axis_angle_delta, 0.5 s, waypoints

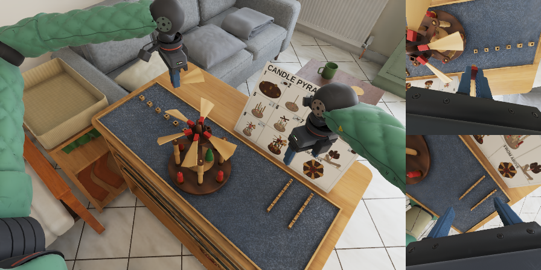R 717 -143 988, 0 0 -100, 84 -55 0, 80. L 666 285 1054, 2 -2 -100, 41 91 -1, 11. Camera 244 -160 1566, 48 38 -79, 63 -77 2

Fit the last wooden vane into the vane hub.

right position: 0.0 0.0 0.0
left position: -2.8 -14.9 -0.1; rotation: -0.07 -0.25 -0.97 8.6; gripper: 0.0
